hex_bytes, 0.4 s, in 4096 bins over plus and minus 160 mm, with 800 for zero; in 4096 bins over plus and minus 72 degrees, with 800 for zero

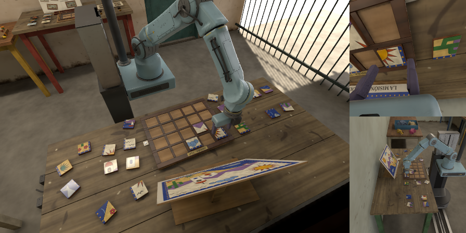R 202 601 468, -1 100 0, 92 1 38, 62. Base. Camera 656, -3 75 66, 100 4 0

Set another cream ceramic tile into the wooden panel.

7BAB5579B80080080022B800800800
